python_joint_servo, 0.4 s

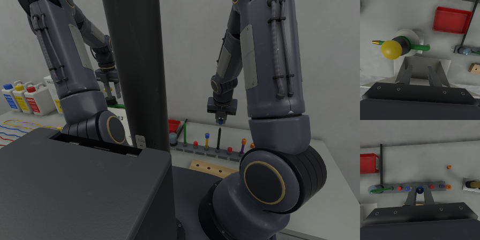R joints -50 42 -33 113 -21 16 40, 480 -61 200, 41 1 -91, 3 -100 0, 18. L joints 17 21 -10 87 -16 64 -18, 443 437 281, 0 0 -100, 4 -100 0, 39. Torso joints 568. Base. Camera -207 -102 613, 81 27 -52, 30 -95 -3
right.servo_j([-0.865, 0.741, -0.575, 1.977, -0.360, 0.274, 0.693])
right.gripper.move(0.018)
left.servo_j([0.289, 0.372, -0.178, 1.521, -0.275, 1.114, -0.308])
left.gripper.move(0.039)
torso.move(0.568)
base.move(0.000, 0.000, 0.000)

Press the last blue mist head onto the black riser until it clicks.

right.servo_j([-0.863, 0.751, -0.575, 1.980, -0.359, 0.262, 0.695])
right.gripper.move(0.000)
left.servo_j([0.289, 0.371, -0.178, 1.522, -0.275, 1.113, -0.308])
